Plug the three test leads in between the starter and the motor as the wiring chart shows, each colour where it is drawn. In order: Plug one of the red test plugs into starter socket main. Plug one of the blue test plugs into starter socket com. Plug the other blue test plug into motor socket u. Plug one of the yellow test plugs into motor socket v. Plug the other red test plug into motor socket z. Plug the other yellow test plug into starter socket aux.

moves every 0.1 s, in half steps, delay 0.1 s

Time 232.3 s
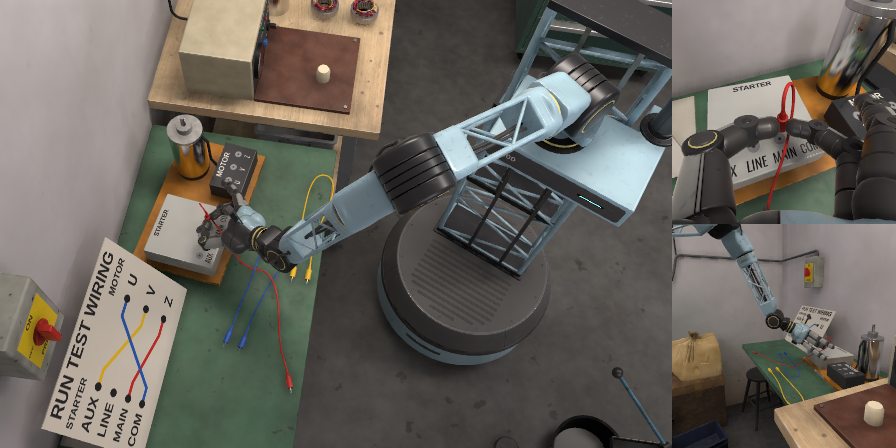C564 R445892441428548550557500582006t500483658i530594676m500512661r470603673e549757399

R503510493r500497501
R502510496
R501508497
R502508499r500497501
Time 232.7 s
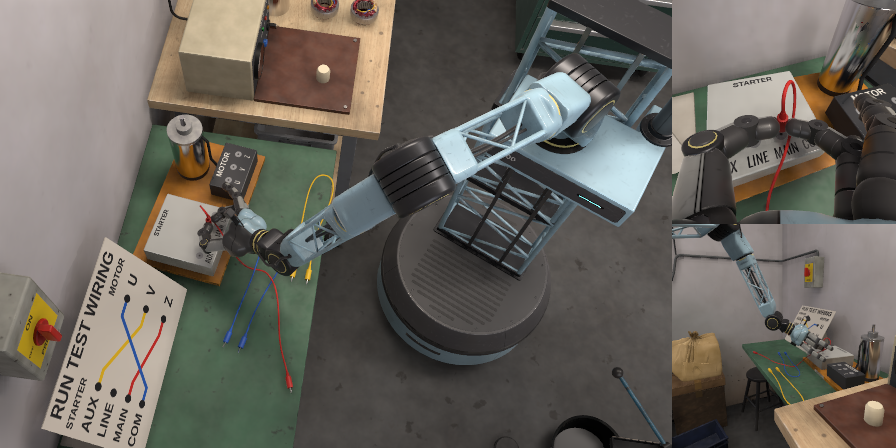C564 R445894440428548550557500582006t500483658i530594676m500512661r470599674e549759398

R500506500r500496502
R500506500
R500506500
R500506500
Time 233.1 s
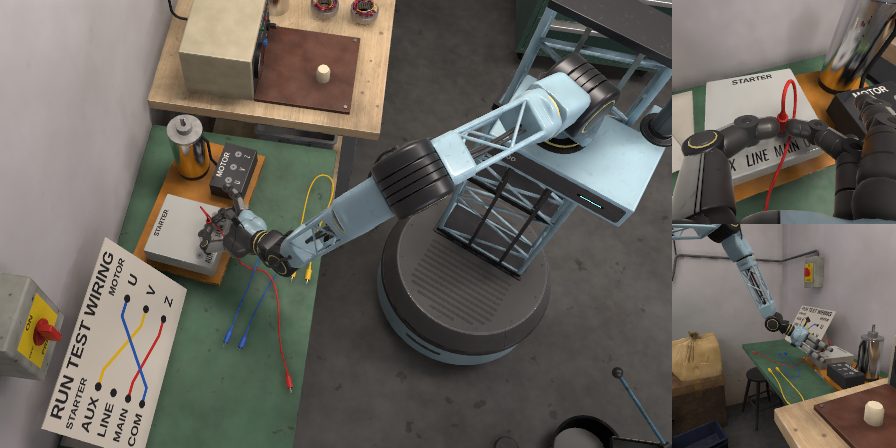C564 R445895440428548550557500582006t500483658i530594676m500512661r470596676e549761398

hold
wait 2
R500502500
R500506500
R500508500
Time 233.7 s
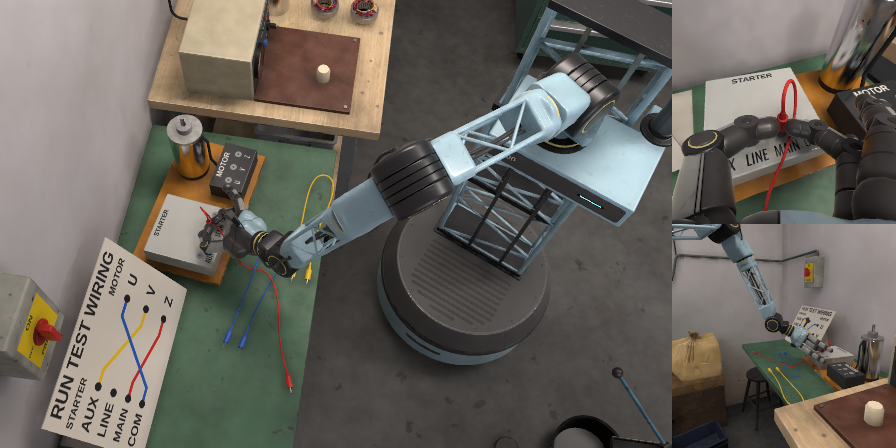C564 R445896440428548550557500582006t500483658i530594676m500512661r470595676e549761398

R500508500t500508495i500501500m500487493
R500498500t500510494m500485491
Rm500484491
hold
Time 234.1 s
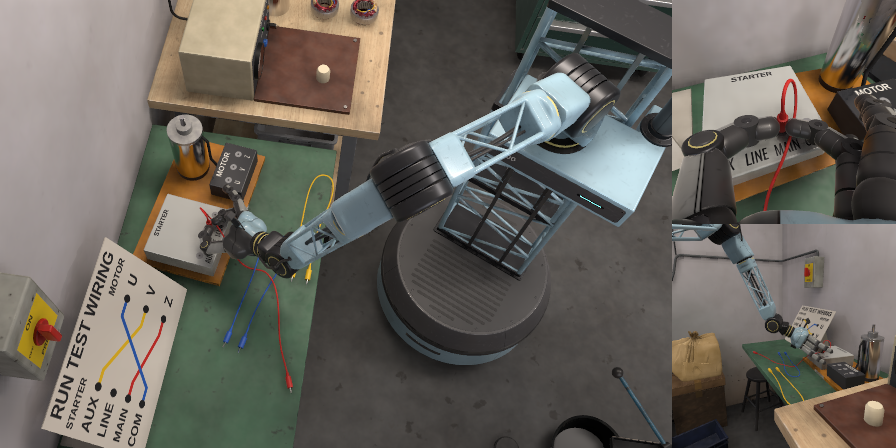C564 R445897440428548550557500582006t500483659i530595676m500512661r470595676e548762398

Rr500499500
hold
hold
R500502500t500512493m500482489
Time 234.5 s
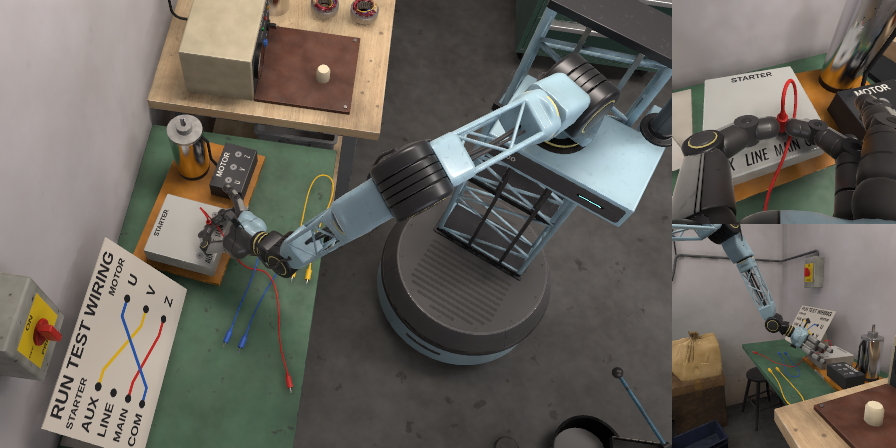C564 R445897440428548550557500582006t500483659i530595676m500512661r470594677e549762398

R500510500t500513492m500480487
R502520499t500512493i500499500m500482489
R502526499t500513492m500480488
R502524499t500514492m500478486
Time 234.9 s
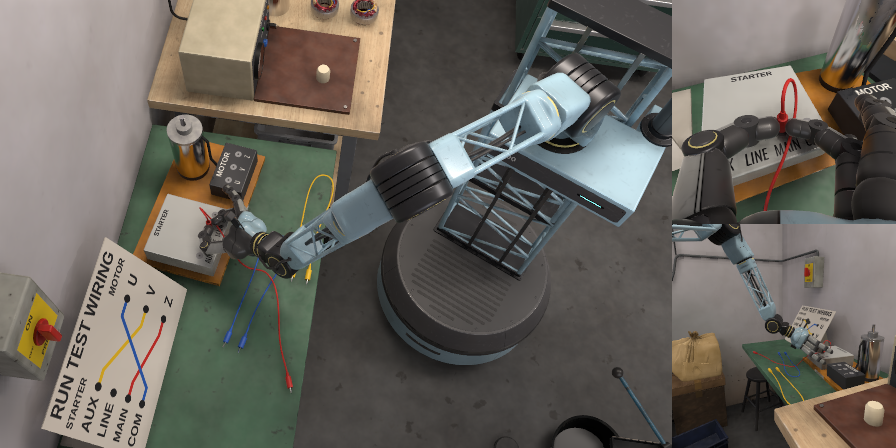C564 R445898440428547550557500582006t500483659i530595676m500512661r470594676e548763397

R500512500
hold
R500508500
R500510500
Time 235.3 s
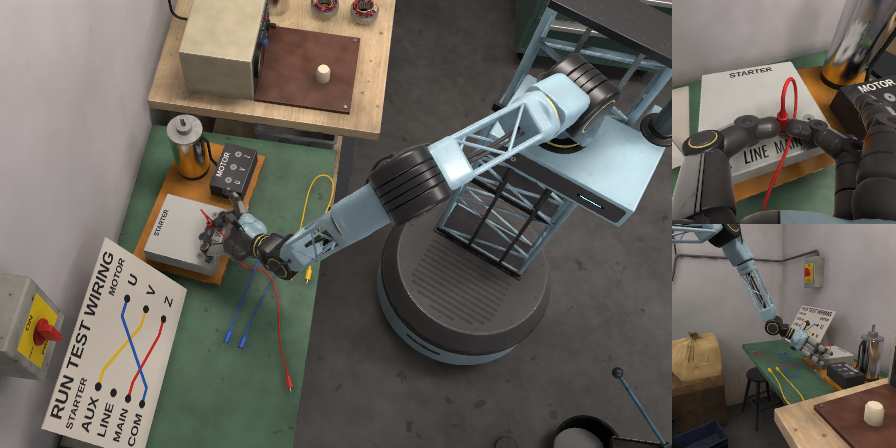C564 R445899440428547550557501582006t500483659i530594676m500512661r470594676e548765397

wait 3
R500510500
R500512500
hold
R500514500
hold
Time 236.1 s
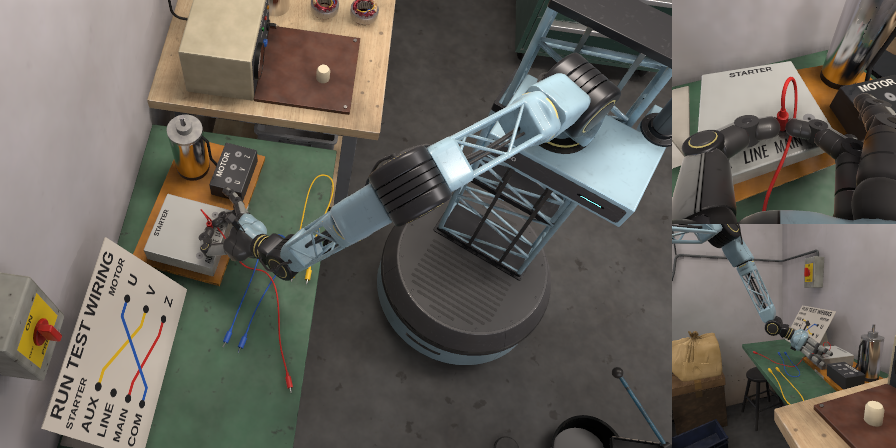C564 R445900440428547550557501582006t500483659i530594676m500512661r470594676e548766397

hold
R501512502i500501500
R501510502t500511493i500505498m500482489r500505498
Rt500503496i500515492m500494494r500516491
R500508500t500495499i500522487m500507499r500526484
Rt500493500i500520487m500510500r500521487
R505498497t500493500i500515489m500512501r500514490
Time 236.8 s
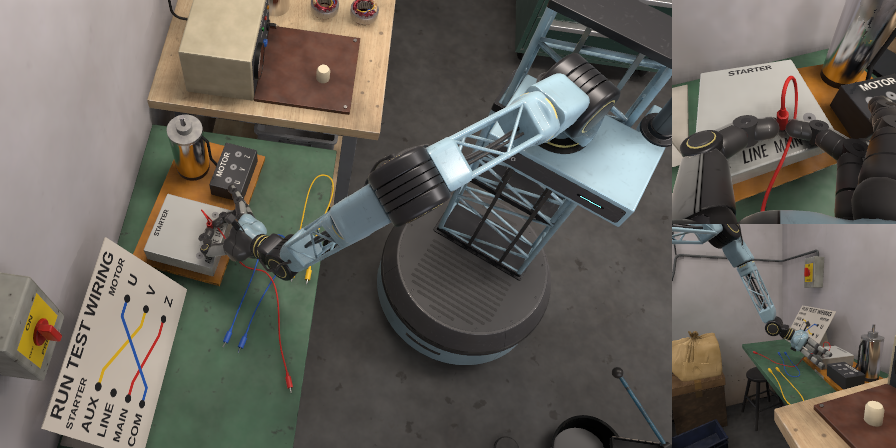C564 R445901440428548550557500582009t500481657i530612667m500514659r470614666e548766397

R519484485t500496500i500510492m500510501r500507494
R532470468497500499500m500507501
R540460444485504498500m500501500
R540456429466510496500m500497500e523410514
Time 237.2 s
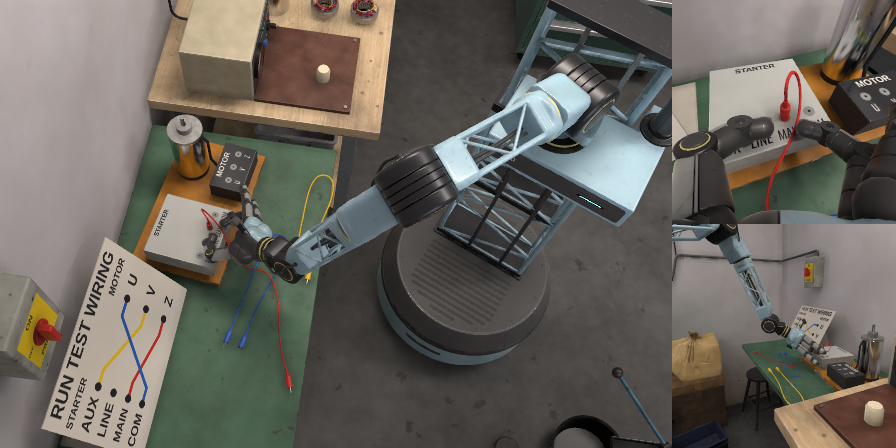C564 R450897435428549549557502582026t500476657i530624657m500525660r470624658e551762395

R530466428451516494500e510404541
R519478438442520492500
R510486441440522488500
R507490441440522488500
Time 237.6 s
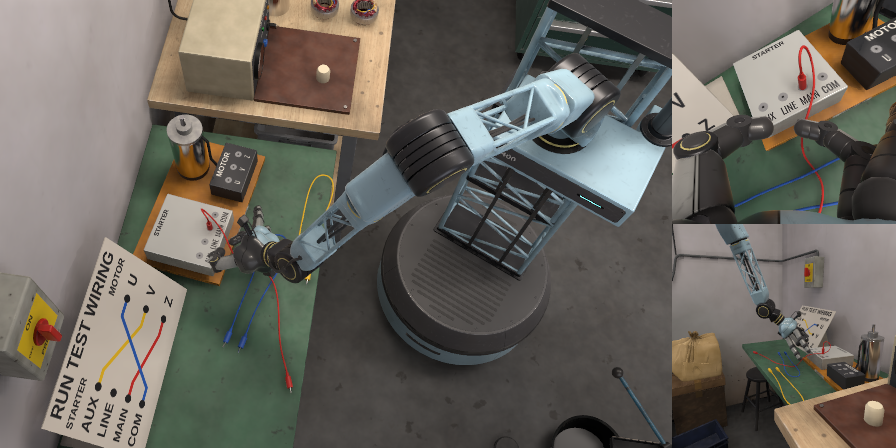C564 R456891421436567537567527569023t500476657i530624657m500522660r470624657e553744401

R504492440441524486500
R504496443441526483500
R500498445446524482500e467472590
R499498446449522483500
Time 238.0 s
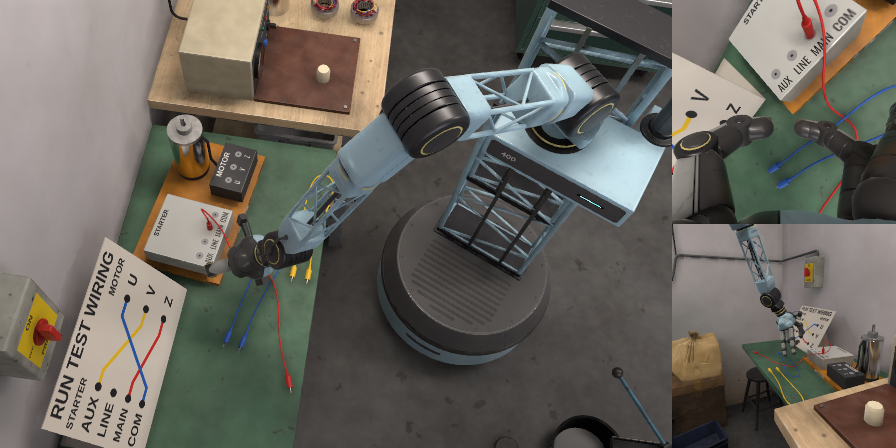C564 R457890408448584516581542541023t500476657i530624657m500522660r470624657e551734414

R498498449452522481500e456492609
R499498451454522480500e455502612
R500500452455522479500e455514615
R500504452455522479500e452530618
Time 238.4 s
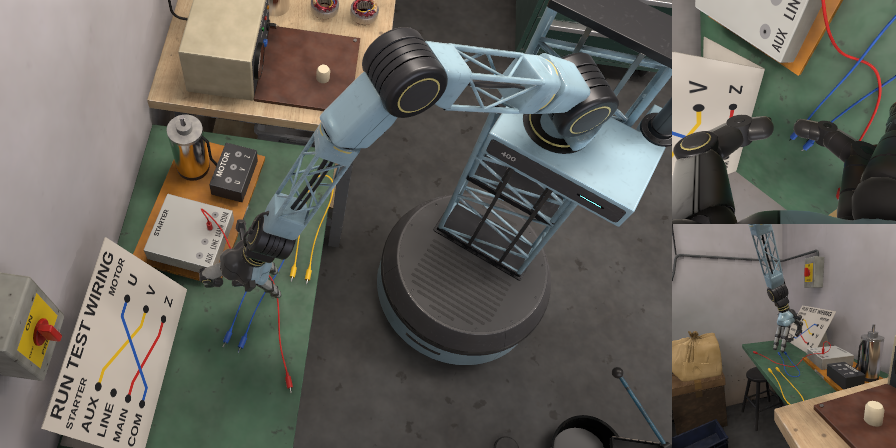C564 R458890396460592495591540512023t500476657i530624657m500522660r470624657e543732433

R499506451456522476500e452544618
R499514451456524471500e450562622
R500522448453524468500e448586626
R499530453455524467500e450604618
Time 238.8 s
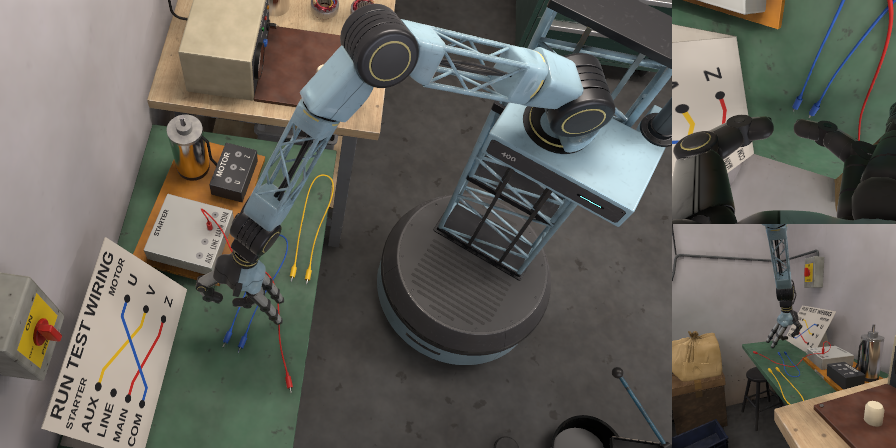C564 R459892385474593473596522486023t500476657i530624657m500522660r470624657e534740454

R497538462458522468500e458614605
R498546468462518470500
R498562475468516473500
R498572482476512477500
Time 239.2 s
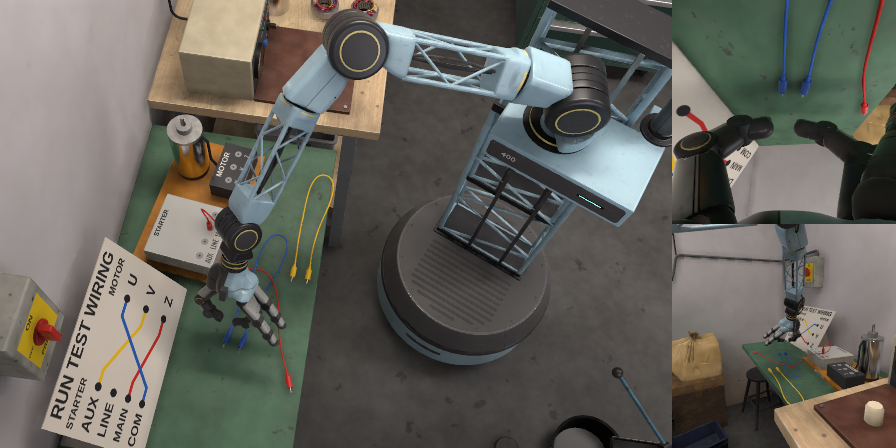C564 R459901376489587451595494469023t500476657i530624657m500522660r470624657e525762473

R501568490485506488500
R501552497
R500524500
hold
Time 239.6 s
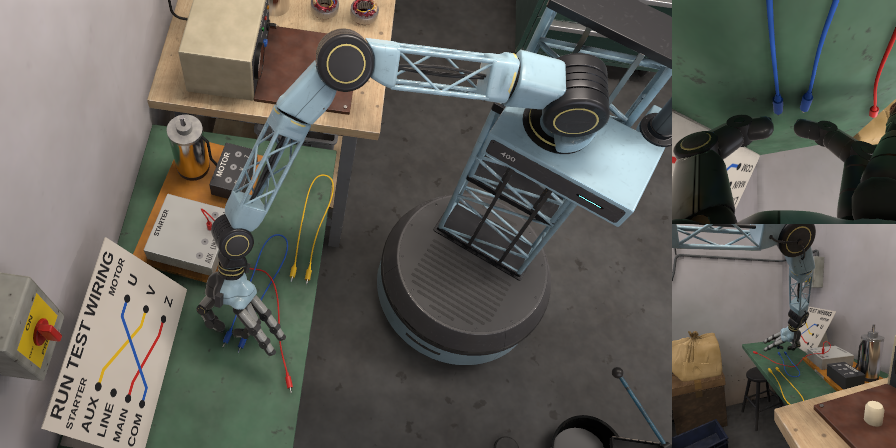C564 R459913374494583445593484466023t500476657i530624657m500522660r470624657e522781480

hold
R496510500500498500500
R493520500
R494526499499498498500
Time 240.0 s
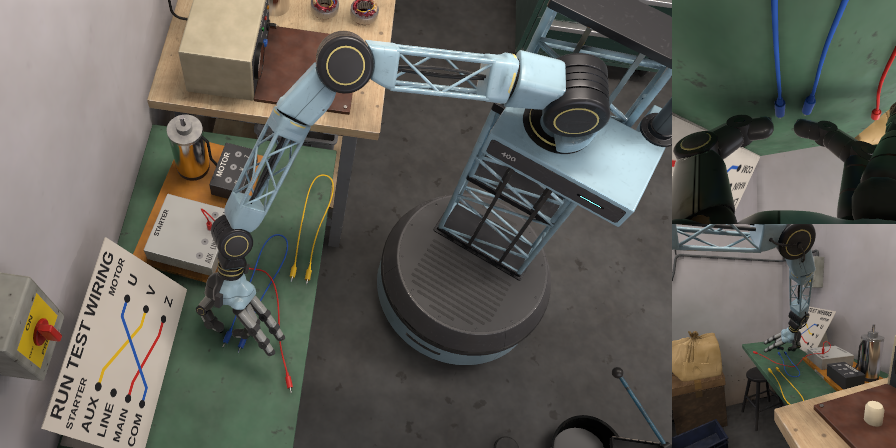C564 R458914375494583445593484467023t500476657i530624657m500522660r470624657e522783480

R497524499
R500520500
R502514499
R500506500
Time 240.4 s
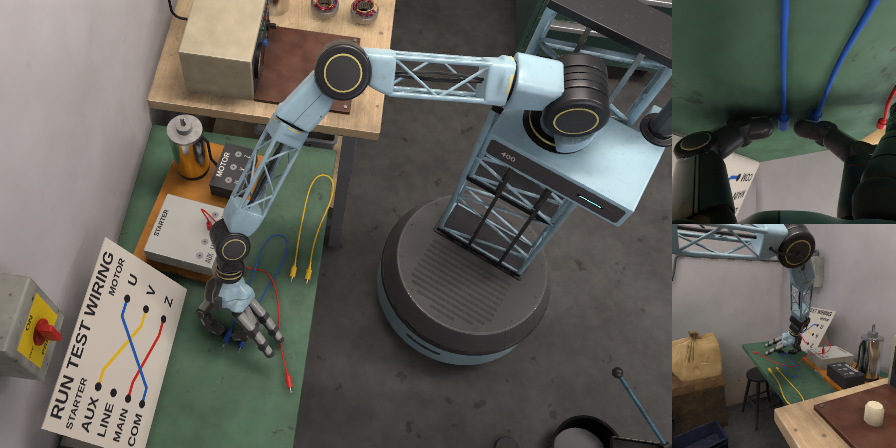C564 R458919374495583444593483467023t500476657i530624657m500522660r470624657e522789480

Rt500500501
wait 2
Rt500502501m500497500
Rt500504501m500495500
Rm500495500
Rt500504500m500495500
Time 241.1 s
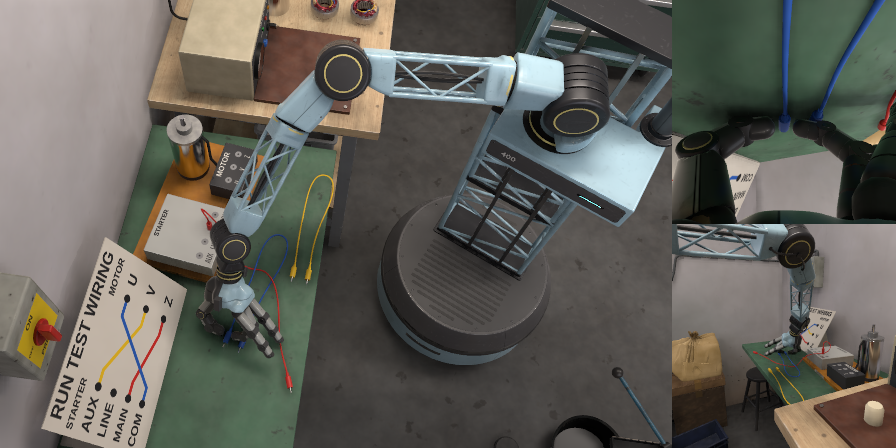C564 R457919374495583444593484467018t500478657i530624657m500519660r470624657e522789480

Rt500503500m500495500
Rt500503500m500495500
Rt500503500m500495500
Rt500503501m500499500
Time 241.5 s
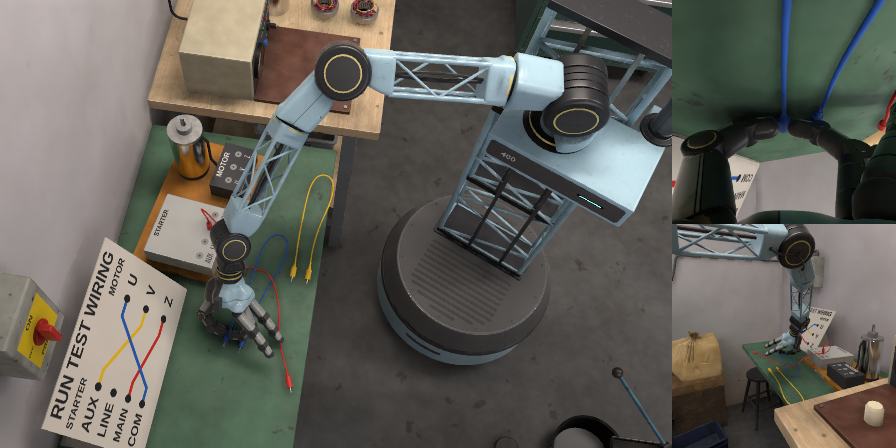C564 R458920374495583444593484467008t500482657i530624657m500514660r470624657e522789480

Rt500501499m500496498
Rt500502498i500496503m500494496r500496503
Rt500503498i500493506m500492496r500493506
Ri500493506r500493506
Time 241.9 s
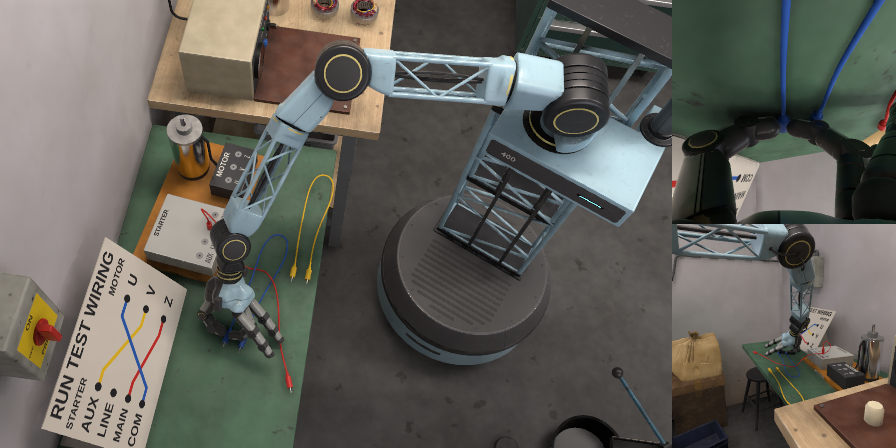C564 R458920374495583444593484467007t500483657i530623658m500513660r470623658e522790480

Rt500504498i500494505m500491496r500494505
Rt500505498i500494505r500494504
Ri500495504m500490495r500495503
Rt500506497m500489494r500495503
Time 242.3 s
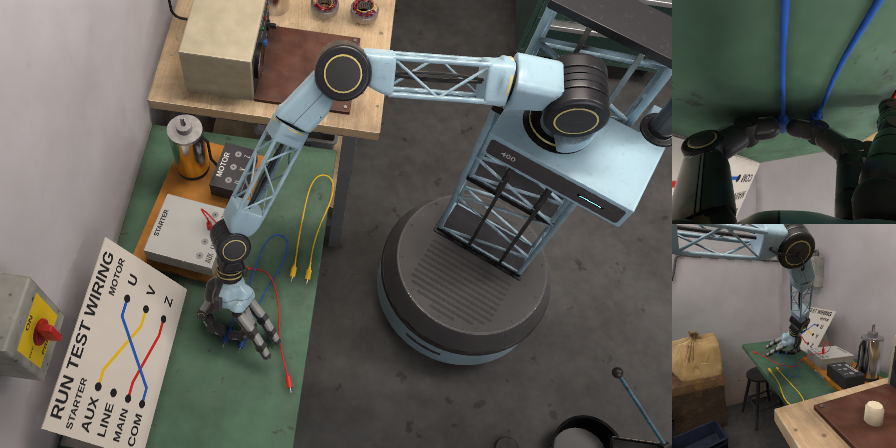C564 R458920374495583444593484467007t500483657i530616665m500513660r470615665e522790480

hold
Rm500488494r500497503
Rt500507496m500487493r500496503
hold
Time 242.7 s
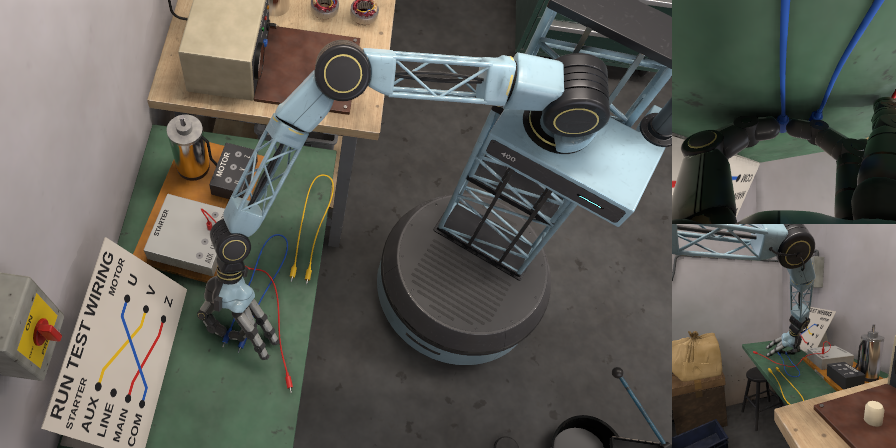C564 R458919374495583444593484467007t500483657i530612667m500513660r470610668e522790480

Rt500508496i500498501m500486492
Rm500485492r500497501
Rt500509495i500497502m500484491r500497502
Ri500495503r500497502
Rt500510495i500495503m500483490r500497502
R500488500
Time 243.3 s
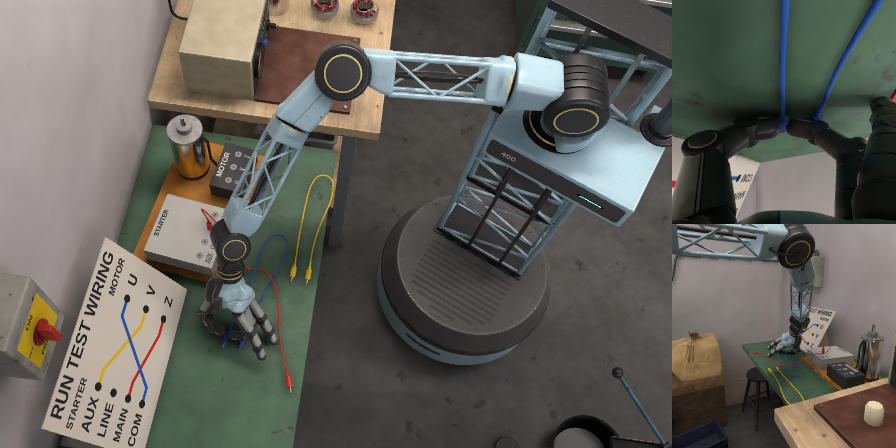C564 R458919374495583444593483467007t500483658i530609669m500512660r470604672e522790480

R500464500t500511494i500495503m500482489r500497501
R497430499503498501500i500494503r500496502
R499402498509494499500t500508495i500493504m500487492r500495502
R499384498520486494500t500506496i500494503m500489493r500494503
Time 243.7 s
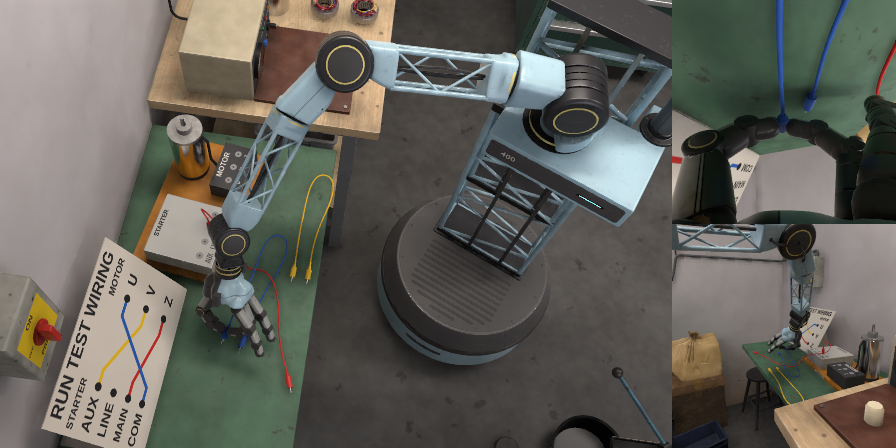C564 R457910375495583445593484468006t500483658i530603673m500512660r470600674e522783480

R497374499536478489500t500508495i500494503m500487492
R494374513549472488500t500509495m500485491
R490382533555470486500t500510494i500497501m500483490e520430394
R488404562561470487500t500512493i500498501m500481488e518460403
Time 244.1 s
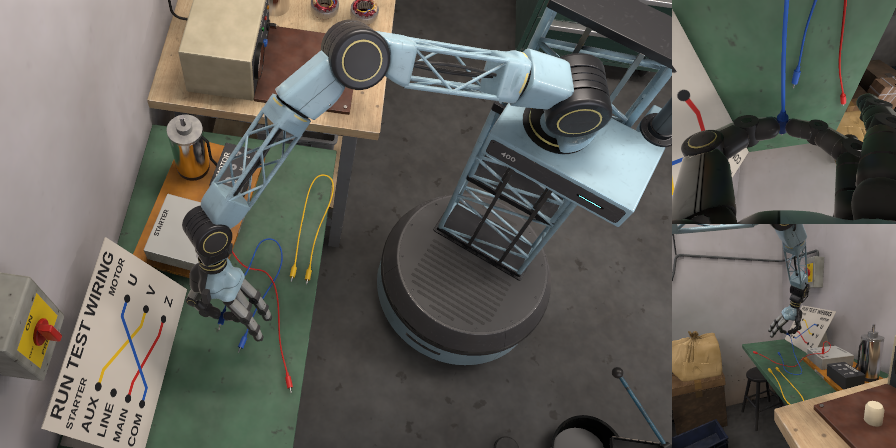C564 R457884377508595469597485479006t500483658i530596676m500512660r470595676e525761466

R484434593563474488500t500513492m500480487
R485464610566476491500
R484486615567478493500
R483498618569482496500
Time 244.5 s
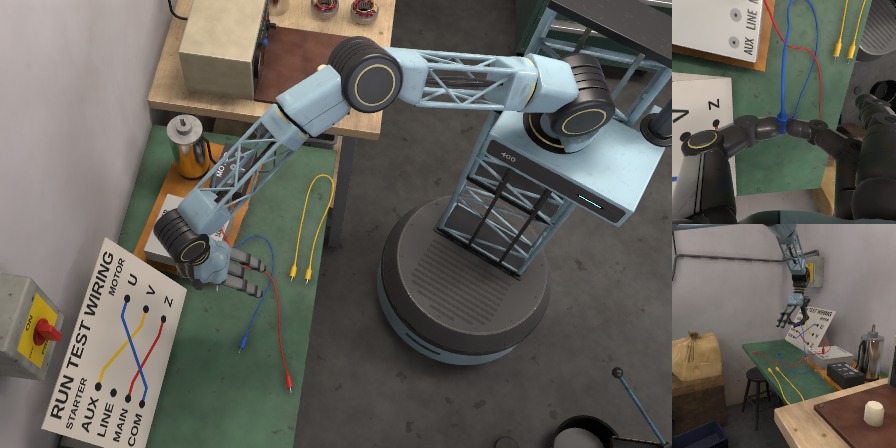C564 R454872398516598514598485491006t500483658i530595676m500512660r470595676e529755450

R484504620569484501500
R487504620569486503500
R487506620571488507500
R486516618569490511500
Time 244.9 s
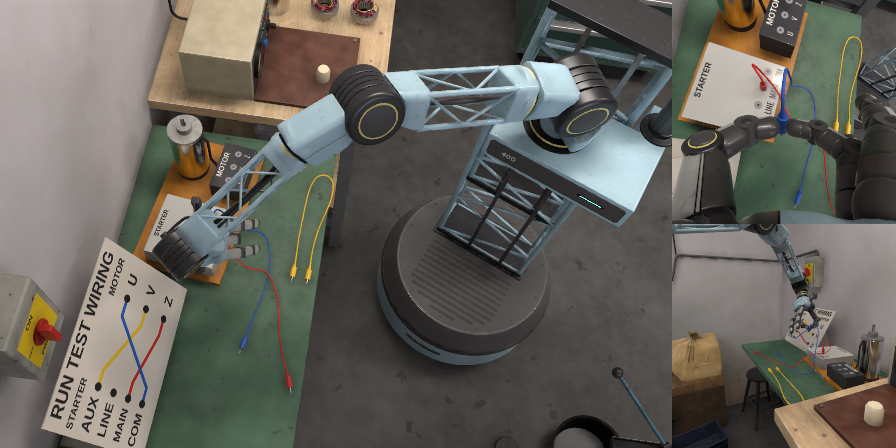C564 R451872424512581558599489495006t500483658i530595676m500512660r470595676e530761437

R488532615562492512500
R489550597551494513500e496576472
R493568571534496509500e492584484
R495574541519496504500e492580488
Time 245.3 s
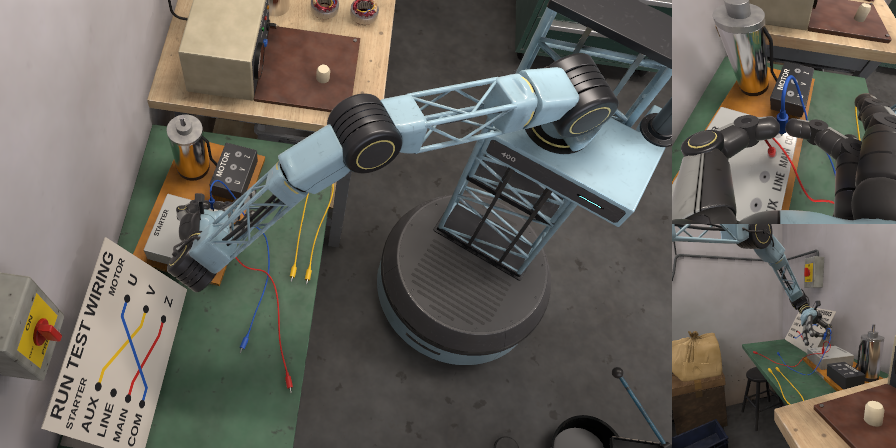C564 R448880446503554584600498497006t500483658i530595676m500512660r470595676e530773429

R499566520509498503500e495564496
R502546506e497544495
R501522502t500513493i500499500m500480488r500499500
Rt500509495i500498501m500486492r500498501
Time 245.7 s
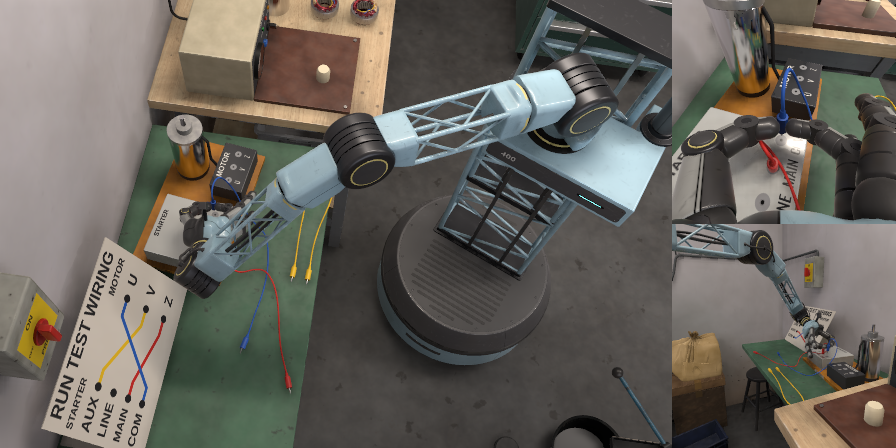C564 R447891450502548588600500498006t500483658i530595676m500512660r470595676e529786428

Rt500507496m500489494
Ri500499500
R500502500503500501500r500501500
R501506497509500499500i500501499r500501499
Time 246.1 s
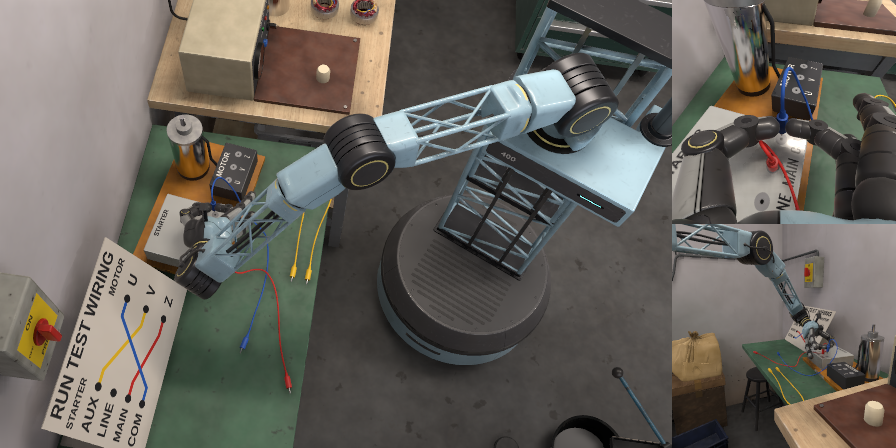C564 R447891450502548588600500498006t500483659i530593677m500512660r470593677e529787427

R501508497512500500500
R501510497513500499500t500508496m500488494
R500508496514500500500t500507496m500489494
R501510494514500500500t500508496m500488494r500501500
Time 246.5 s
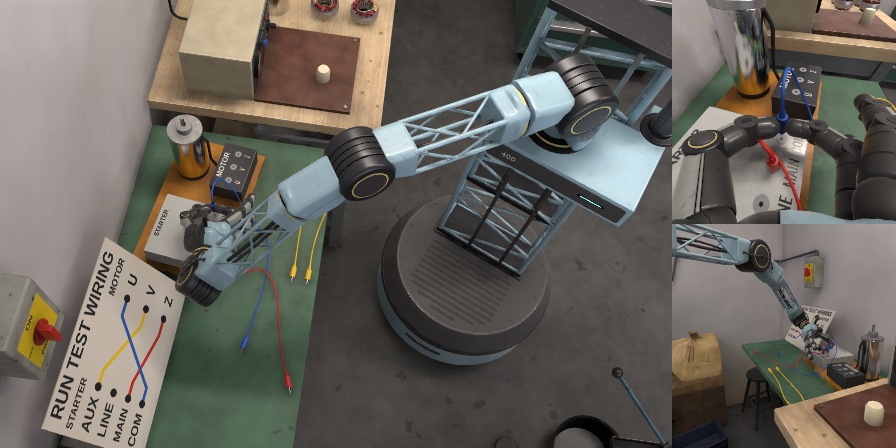C564 R447893450502541591600500498006t500483659i530594676m500512661r470594676e529793425

R500508496512500500500t500509495i500501500m500486492
R500510500t500508495i500500501m500488493
R500508500t500508496m500489494r500499500
Ri500499500
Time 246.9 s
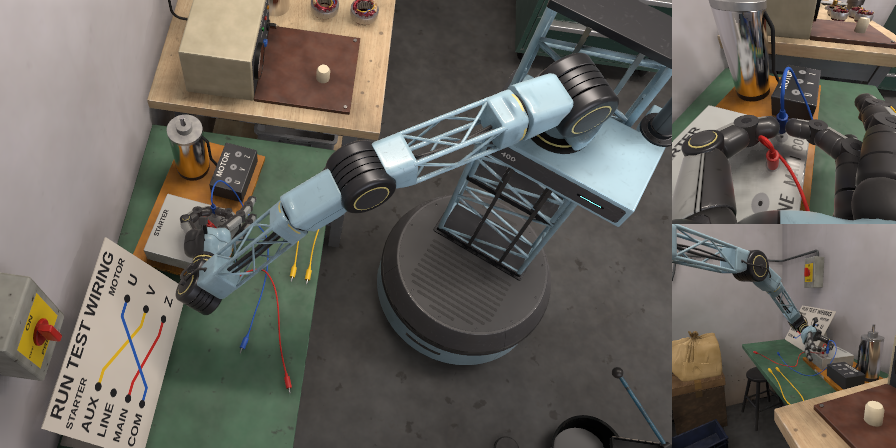C564 R447895449503535594600500497006t500483659i530595677m500512661r470595676e531802422

R500504500
R500506500r500501500
hold
R500504500i500501500
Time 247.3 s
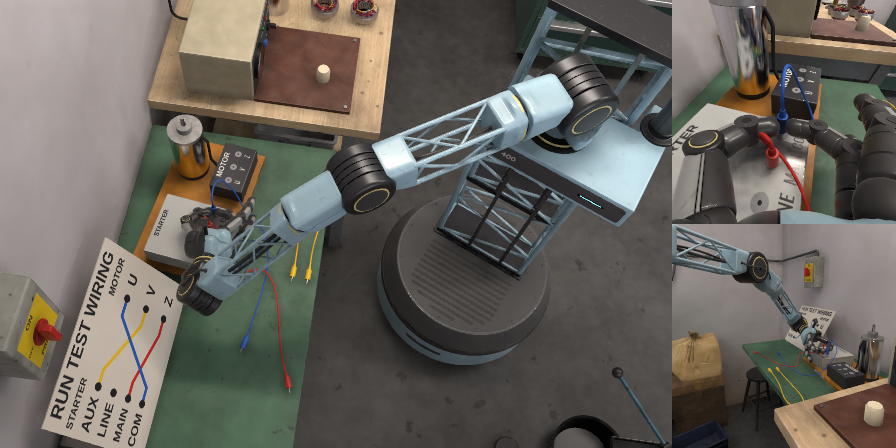C564 R447896449502535594600500497006t500483659i530594677m500512661r470594676e531804422

Rt500509495m500487493
Rt500508495
Rt500509494m500486492
R501506502t500511493m500483490
R501512502t500513492m500481488
R500516500t500514492m500479487
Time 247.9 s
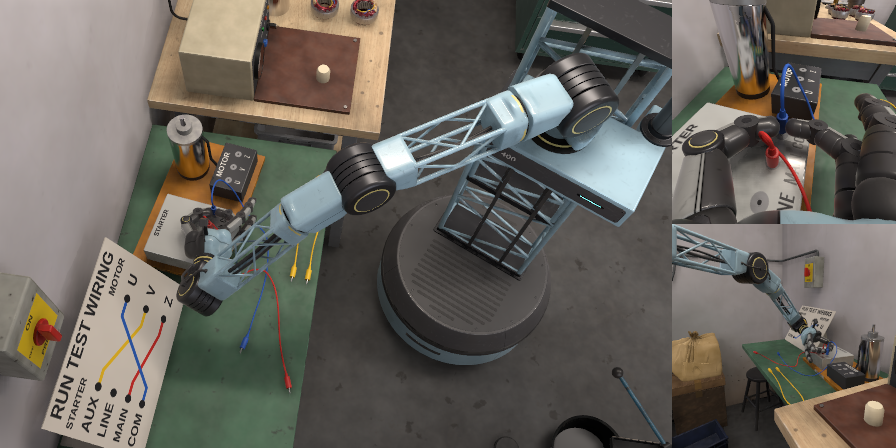C564 R447896449502535594600500498006t500483659i530595676m500512661r470595676e531804422

R500514500t500515491m500478486
R501514502
R501516502
R501516502
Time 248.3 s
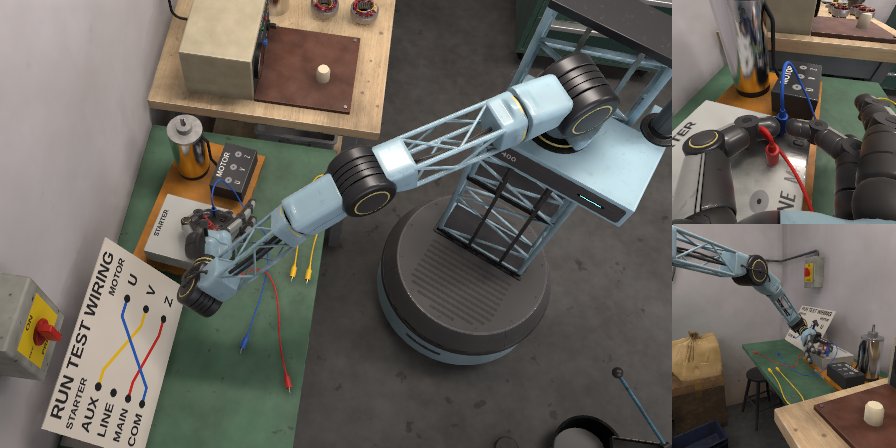C564 R447898449502535594600500497006t500483659i530595677m500512661r470595676e531807422

hold
hold
R501508502
hold
